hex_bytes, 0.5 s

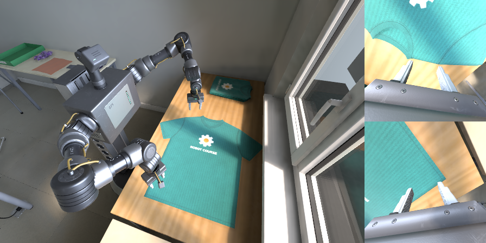R -156 822 331, 0 100 0, -70 0 -71, 62. L 64 826 861, 0 100 0, -100 0 -5, 62. Base. Camera 963, -3 75 66, 100 3 0

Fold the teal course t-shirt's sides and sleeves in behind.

92A88A9FE7FE804F277CC78F8199EC7FE803A637B5800800800
